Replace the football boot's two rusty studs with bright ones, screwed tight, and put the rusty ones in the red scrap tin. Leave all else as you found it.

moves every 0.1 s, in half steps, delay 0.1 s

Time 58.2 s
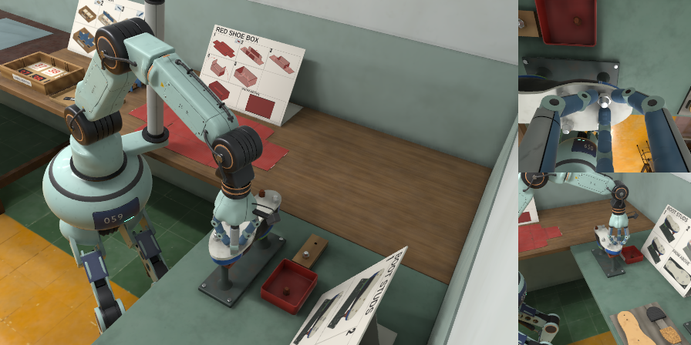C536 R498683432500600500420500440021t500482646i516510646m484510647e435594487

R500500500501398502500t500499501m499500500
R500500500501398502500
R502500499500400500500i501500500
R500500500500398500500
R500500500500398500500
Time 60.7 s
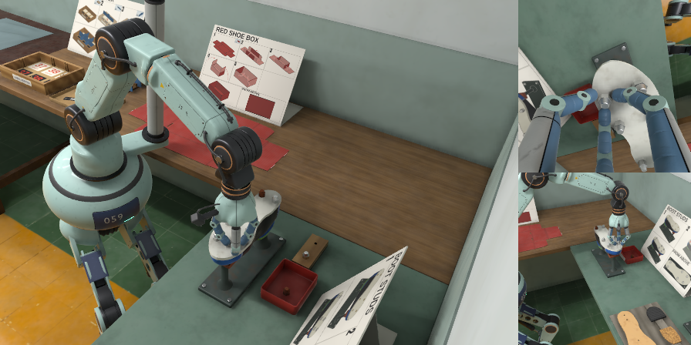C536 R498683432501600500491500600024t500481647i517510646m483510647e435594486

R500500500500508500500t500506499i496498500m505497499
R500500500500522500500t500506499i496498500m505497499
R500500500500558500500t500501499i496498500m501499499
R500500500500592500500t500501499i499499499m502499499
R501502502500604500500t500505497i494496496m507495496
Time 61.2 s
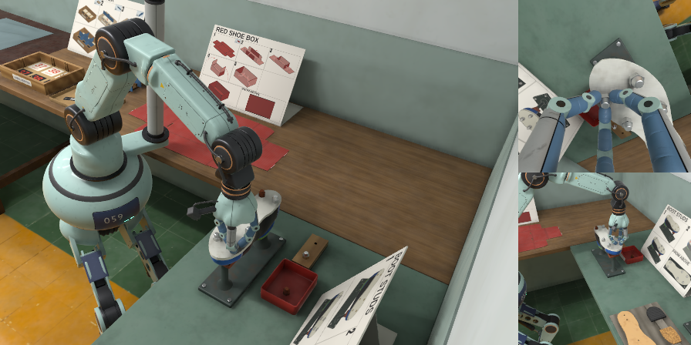C536 R498683432501600500523499597014t500486647i513508647m487508647e435594486

R500502500500608500500t500510495i489494493m512492493
R500500500500608500500t500512494i486494492m513491492
R500500500500612500500i487494493
R500500500500610500500t500511495
R500498500500610500500
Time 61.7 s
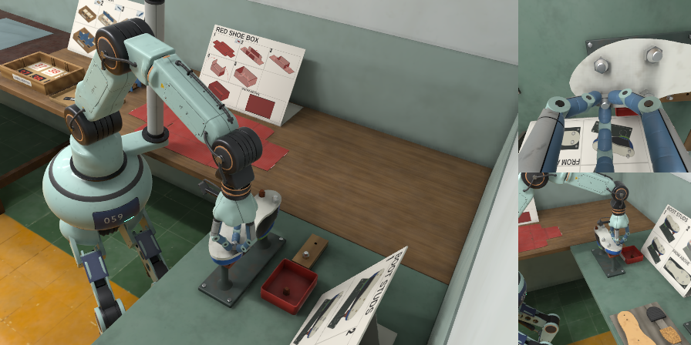C536 R498684432500600500595500530011t500487646i513507646m488507646e435594486

R500498500500608500500
R500500500500610500500
R500500500500610500500
R502500499499608498500
R502500499499610498500
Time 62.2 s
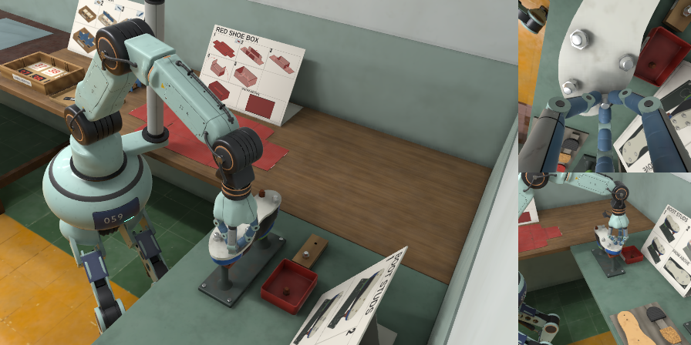C536 R498684432500600500575500433011t500487646i513507646m488507646e435594486

R502500499500610500500
R502500499500610500500
R500500500499608498500
R500500500499610498500
R502500499500612500500
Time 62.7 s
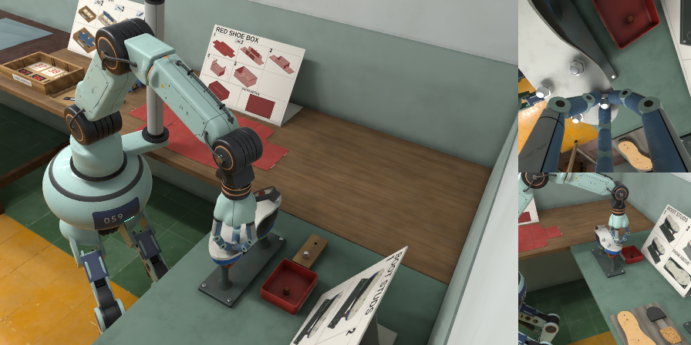C536 R498684432500600500481500402011t500487646i513507646m488507646e435594486

R502500499500610500500m512491493
R500500500499610498500
R499500498499610498500
R499500498500610500500
R500500500500610500500
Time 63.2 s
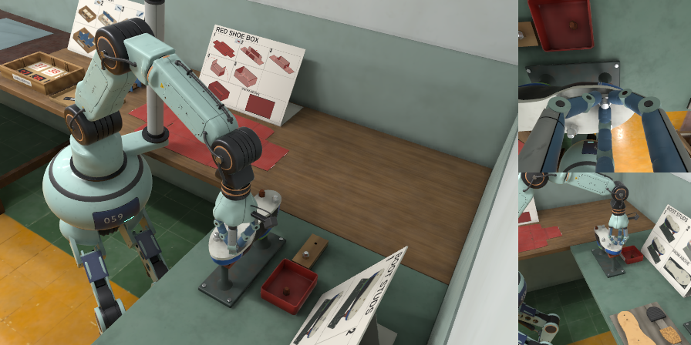C536 R498684432501600501406501467011t500487646i512507646m488507646e435594486

R500500500498606501500
R500500500498586501500
R500500500500562500500
R499500498500534500500
Rt500508497i491496496m507492496
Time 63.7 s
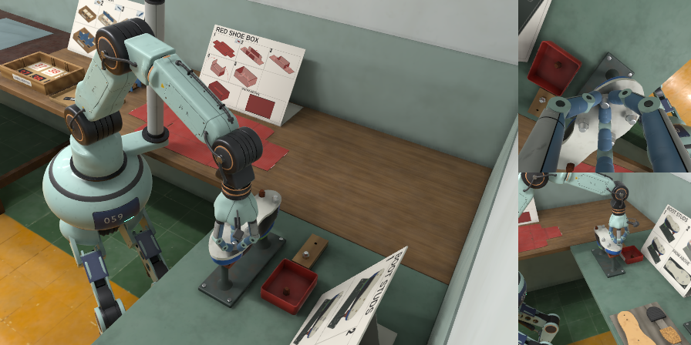C536 R498684432500600500410500544011t500487646i512507646m488507646e435594486

Rt500508496m508492495
Rt500509496i490495495m509491494
Rt500507497i492496496m507494496
R500500500500498500500t500502499i498499499m503498499
R500500500500490500500t500499500i501501500m499501500
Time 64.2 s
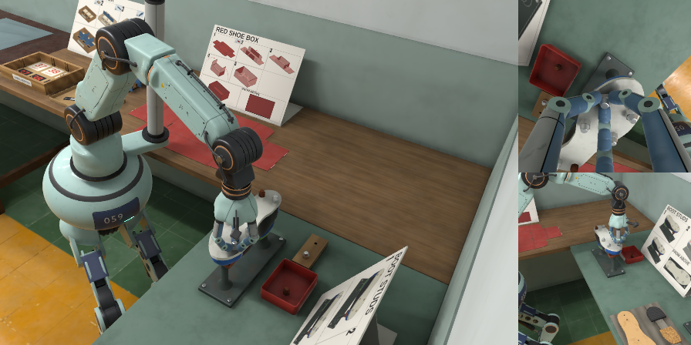C536 R498684432500600500411500545012t500487647i512507646m488507647e435594486

R500500500500454500500t500497500i503502500m497502500
R500498500500418500500t500495500i504502500m496503500
R500498500500402500500i504502500
R500498500500400500500t500497500i502501500
R500500500501398502500
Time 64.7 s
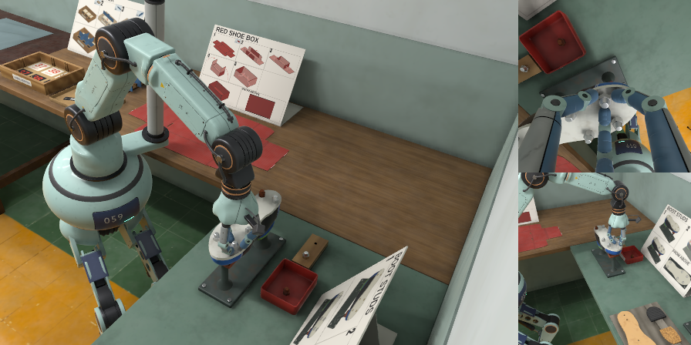C536 R498683432500600500401500485022t500481647i517510646m484510647e435594486

R500500500501398502500t500499500m499500500
R500500500500398500500
R500500500500396500500i501500500
R500500500500398500500
R500500500500400500500
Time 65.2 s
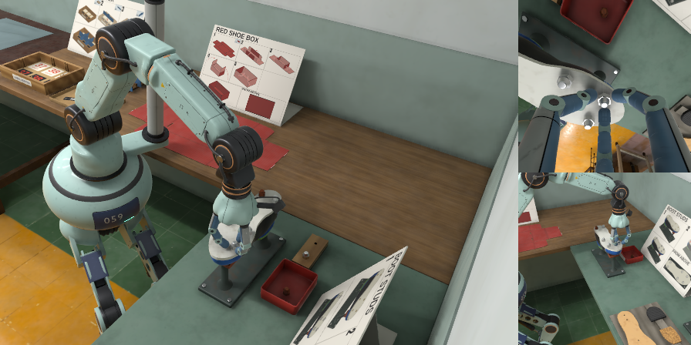C536 R498683432500600500457500410024t500480647i517510646m483510647e435594486

R500500500500396500500
R500500500500398500500
R500500500501398502500
R500500500501398502500
R500500500500398500500
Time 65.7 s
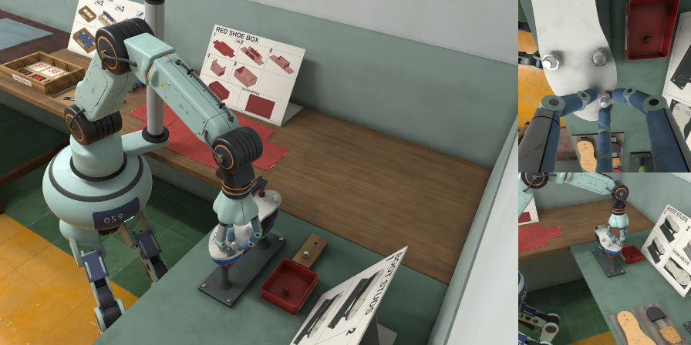C536 R498683432500600500549500413024t500480647i518510646m483510647e435594486

R500500500500398500500
R500500500500396500500
R500500500501396502500
R500500500501398502500
R500500500500400500500
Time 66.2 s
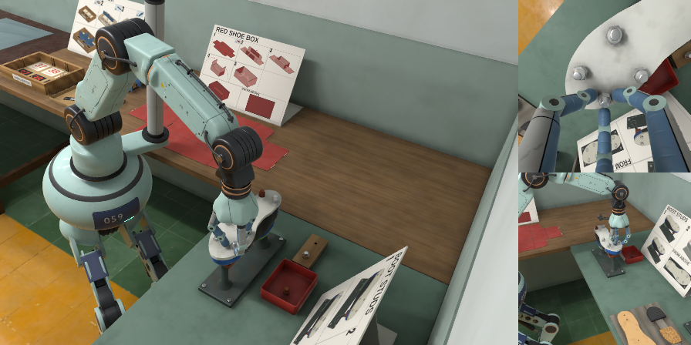C536 R498683432500600500600500493024t500480647i518510646m483510647e435594486

R500500500500398500500
R500500500500398500500
R500500500500396500500
R500500500500398500500
R500500500500398500500
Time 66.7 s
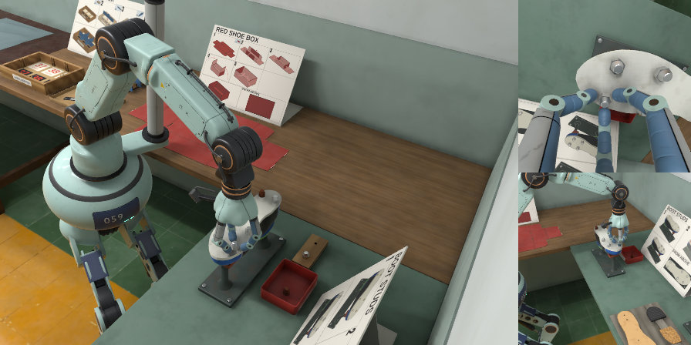C536 R498683432500600500563499578024t500480647i518510646m483510647e435594486

R500502500500400500500
R500502500500418500500
R500502500500440500500
R500500500500466500500
hold
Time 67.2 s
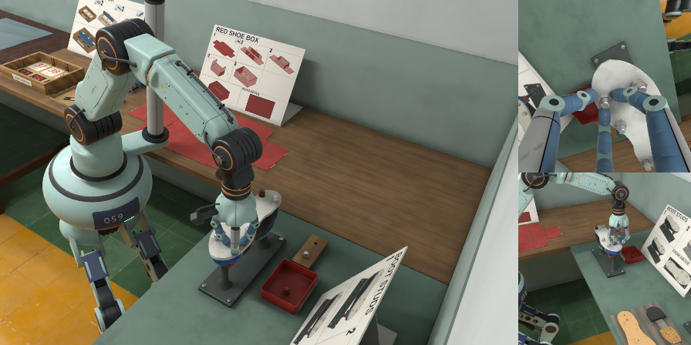C536 R498683432500600501493499600024t500480647i518510646m483510647e435594486

hold
Rt500505500i496498500m505498500
R500500500500504500500
R500500500500510500500t500505500i496498500m505497500
R500500500500522500500t500505500i496498500m505497500
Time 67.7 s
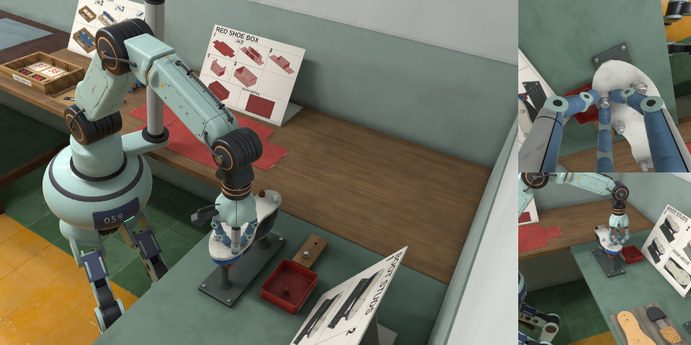C536 R498683432500600501493499600017t500484647i515508646m486508647e435594486

R500500500500556500500t500505500i496498500m503498500
R500500500500592500500t500502499i498499499m503498498
R500502500500608500500t500506496i493496496m508494495
R501502502500610500500t500510494i488494493m513491492
R500500500500608500500t500511494i486493492m514491491
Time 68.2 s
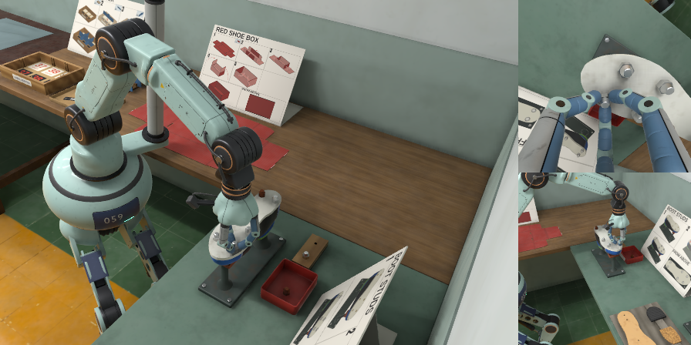C536 R498683432501600500561499580012t500486647i513507646m488507647e435594486

R500500500500608500500
R500500500500610500500m513492492
R501500502500610500500
R501500502500612500500
R501500502500610500500
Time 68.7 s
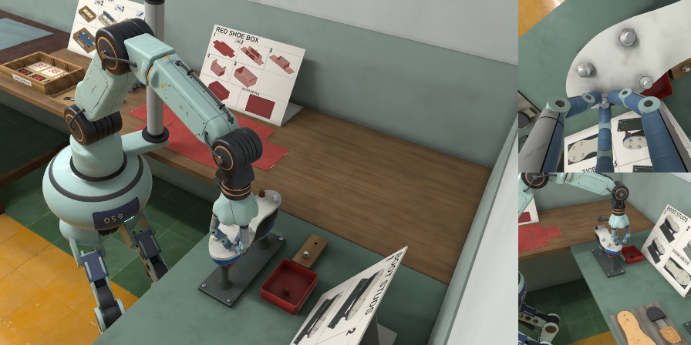C536 R498684432500600500599500489011t500486646i513507646m489507646e435594486

R501500502500610500500
R501500502500608500500
R501500502499608498500
R501500502499610498500
R502500499502610499500
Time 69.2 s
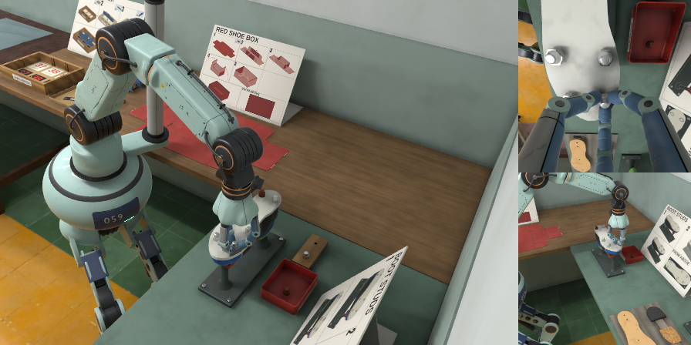C536 R498684432500600500541500409011t500487646i513507646m489507646e435594486

R502500499502612499500
R502500499499610498500
R503500500497610500500m512491492
R502500499500608500500
R502500499500612500500
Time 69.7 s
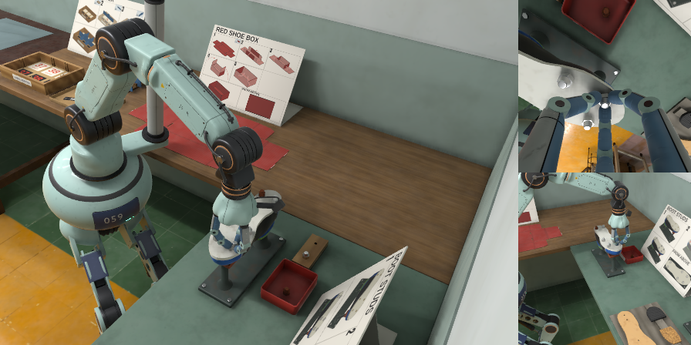C536 R498684432500600500442500419011t500487646i512507646m489507646e435594486

R502500499500608500500
R502500499499610498500
R500500500499610498500
R500500500498606501500
R502500499498586501500
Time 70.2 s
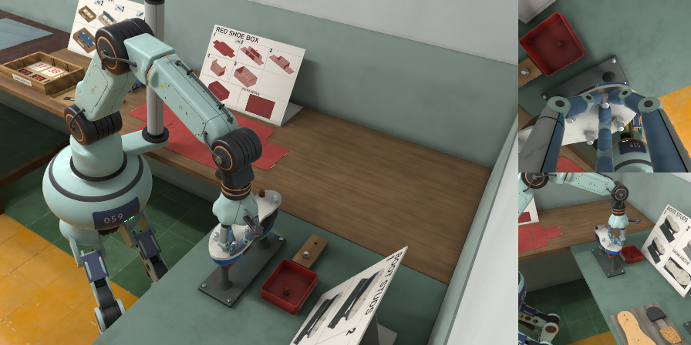C536 R498684432501600501400500509011t500487646i513507646m489507646e435594486

R500500500500562500500
R500500500500534500500
Rt500509496i489495494m510491494
Rt500507497i491496495m508492495
R500500500500500500500t500508496i489495494m509492494
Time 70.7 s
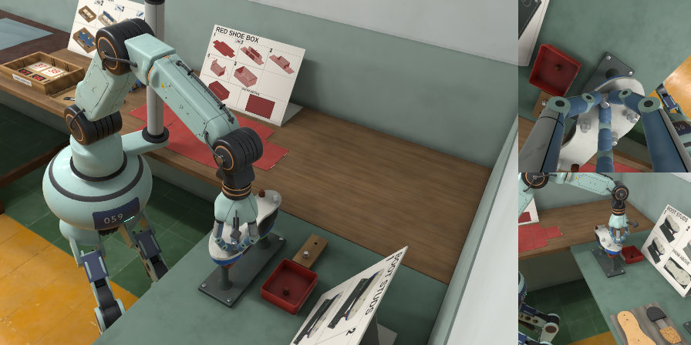C536 R498684432500600500411500546011t500487646i513507646m489507646e435594486

Rt500507497i491496496m508494496
R499500498500498500500t500502499i497498499m503498499
R499500498500490500500t500499500i501500500m499501500
R499498498500454500500t500497500i503501500m497502500
R499498498500418500500t500496500i504502500m496503500
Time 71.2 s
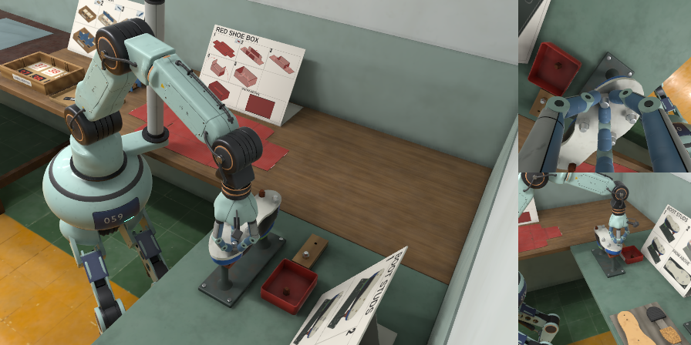C536 R498684432500600500408500539014t500485647i514508646m487507647e435594486

R500498500500402500500
R500498500500398500500i501501500
R500498500500396500500t500499500i501501500
R500500500500398500500t500499500m499500500
R500500500500398500500t500499500
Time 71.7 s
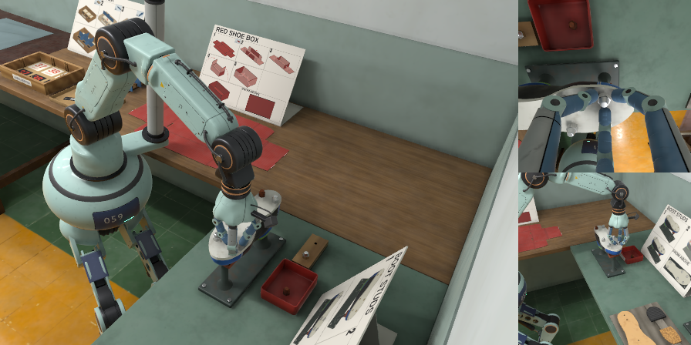C536 R498683432500600500414500449022t500481647i517509646m484510647e435594486

R500500500500398500500t500499500
R500500500500398500500t500499500
R500500500501398502500
R500500500501398502500
R500502500500400500500
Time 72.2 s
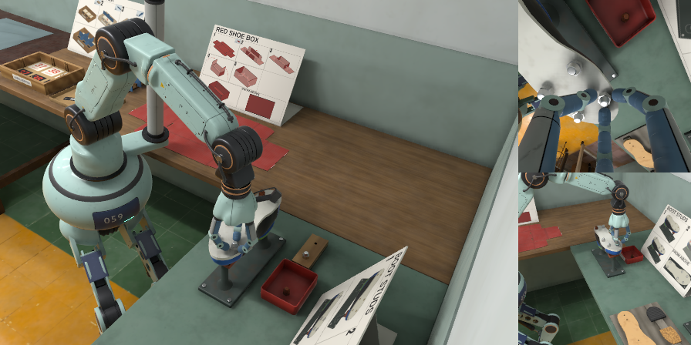C536 R498683432500600500494500400024t500480647i517510646m483510647e435594486

R500500500500398500500
R500500500500396500500
R500500500500398500500
R500500500500398500500
R500500500500396500500
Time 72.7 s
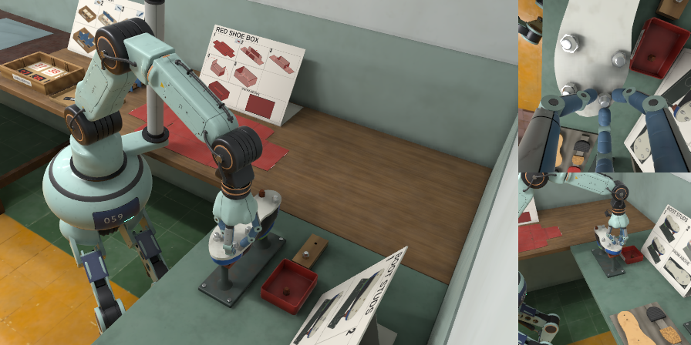C536 R498683432500600500579500438024t500480647i517510646m483510647e435594486

R500500500501400502500
R500500500501398502500
R500500500500398500500
R500500500500400500500
R500500500500398500500
